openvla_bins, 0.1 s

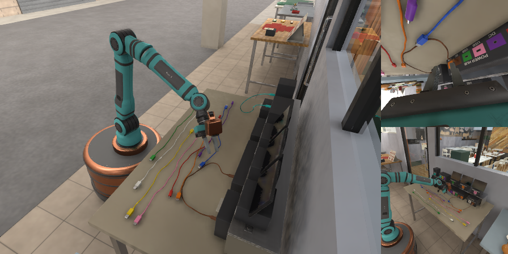R 100 104 1018, 25 96 -15, 94 -20 29, 27. Camera 783, 1 -80 -60

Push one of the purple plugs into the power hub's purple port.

125 123 133 128 139 137 64
